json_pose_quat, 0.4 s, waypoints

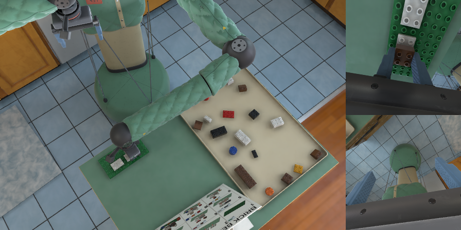R 489 -83 450, 1 0 -100, 0 -100 0, 110. L 760 -30 35, 0 0 -100, -92 -39 0, 31. Camera 1204 79 1335, -40 7 -91, 22 97 -3
{"right": {"position": [0.489, -0.083, 0.450], "rotation": [0.000, -1.000, 0.000, -0.003], "gripper": 0.110}, "left": {"position": [0.760, -0.030, 0.035], "rotation": [0.000, 0.834, -0.552, -0.001], "gripper": 0.031}}

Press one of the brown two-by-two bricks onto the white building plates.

{"right": {"position": [0.490, -0.083, 0.449], "rotation": [-0.001, -1.000, 0.000, 0.001]}, "left": {"position": [0.760, -0.029, 0.030], "rotation": [0.000, 0.834, -0.552, -0.002], "gripper": 0.000}}
